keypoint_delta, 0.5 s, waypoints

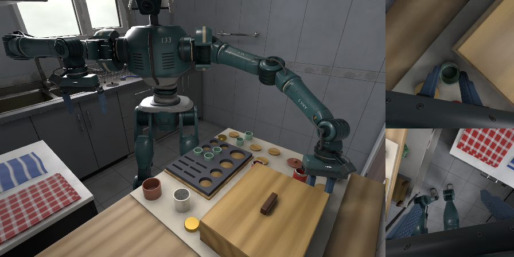R -382 288 681, 0 100 0, -100 0 5, 110. L 374 496 464, -4 98 -20, -98 0 21, 36. Base. Camera 534, -1 48 88, 100 3 0

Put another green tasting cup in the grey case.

L490466514504499503486500500 B500500500
